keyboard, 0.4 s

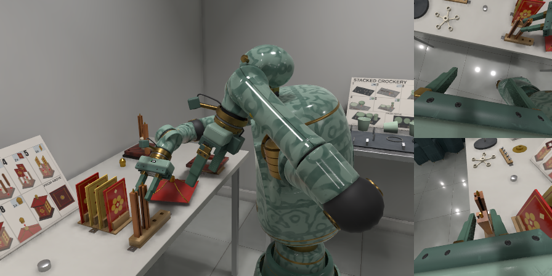R -208 501 904, -35 62 -71, -90 -1 44, 33. L -15 321 675, -43 90 4, 40 15 90, 110. Base. Camera 649, -1 33 94, 100 2 0

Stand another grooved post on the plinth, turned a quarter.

R> r8 w5 q1
